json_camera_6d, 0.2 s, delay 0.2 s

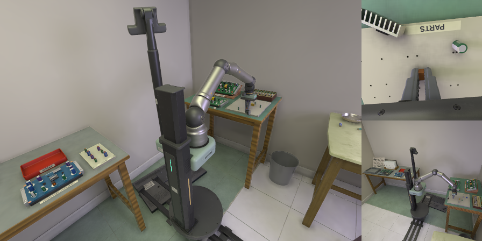R 558 -108 1360, 8 88 47, -74 -26 62, 8. Base. Camera 607, -8 -88 -47
{"arm": {"position": [0.558, -0.108, 1.360], "rotation": [-0.671, 0.398, -0.626, -0.737, -0.262, 0.623], "gripper": 0.008}, "base": [0.000, 0.000, 0.000]}

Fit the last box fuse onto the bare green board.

{"arm": {"position": [0.558, -0.112, 1.358], "rotation": [-0.670, 0.398, -0.626, -0.737, -0.262, 0.623], "gripper": 0.000}, "base": [0.000, 0.000, 0.000]}
